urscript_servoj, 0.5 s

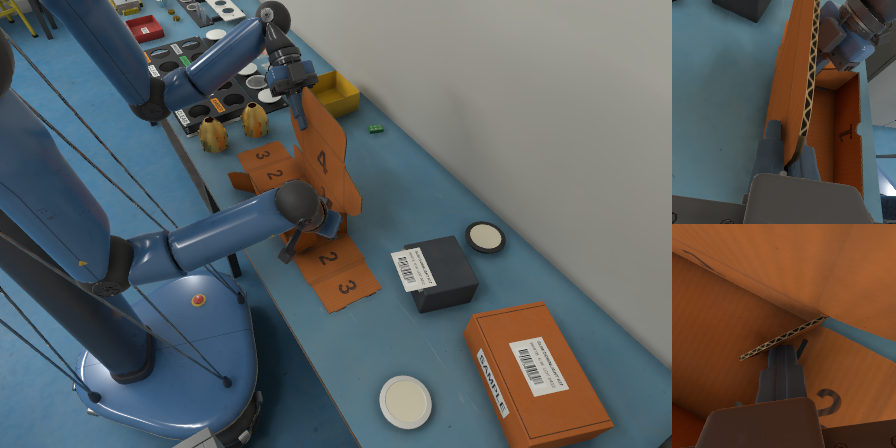R joints -4 -4 107 21 -83 -46, 475 -107 836, 31 38 -87, 78 -63 1, 0. L joints 3 7 115 50 -105 -56, 476 68 991, 13 -74 -66, -97 -23 7, 7. Torso joints 695. Base. Camera 344 -687 1578, 16 61 -77, 97 -25 0
servoj([-0.0755, -0.0714, 1.8694, 0.3639, -1.4404, -0.8003]) # right
rq_move(255) # right
servoj([0.0449, 0.1164, 2.0056, 0.8800, -1.8399, -0.9770]) # left
rq_move(236) # left
set_torso([0.695])
set_base([0.000, 0.000, 0.0000])

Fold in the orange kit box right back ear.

servoj([-0.2592, -0.1041, 2.0515, 0.1299, -1.4360, -0.2323]) # right
rq_move(146) # right
servoj([0.0434, 0.1107, 1.9849, 0.8794, -1.8317, -0.9673]) # left
rq_move(252) # left
set_base([0.000, 0.000, 0.0002])
